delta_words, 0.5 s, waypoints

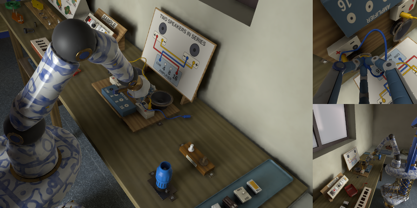R 13 742 924, 26 76 59, 24 -65 72, 8, tips 0 -12 147, 11 3 145, -12 3 145. Base. Camera 850, 5 65 76, 100 -8 0

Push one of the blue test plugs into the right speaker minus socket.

R left 3 down 10 away 2 tipleft 1 close 8t500501499i485498493m515497493 B500500500
